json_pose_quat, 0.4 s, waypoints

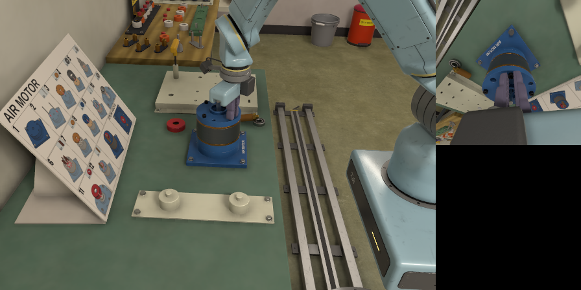R 458 -162 112, 0 0 -100, 48 88 0, 8. Base. Camera 463 624 574, 3 -81 -58, -100 -5 2
{"arm": {"position": [0.458, -0.162, 0.112], "rotation": [0.001, -0.245, -0.970, 0.000], "gripper": 0.008}, "base": [0.000, 0.000, 0.000]}

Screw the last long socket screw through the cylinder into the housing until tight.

{"arm": {"position": [0.457, -0.160, 0.112], "rotation": [0.001, -0.394, -0.919, 0.000], "gripper": 0.023}}
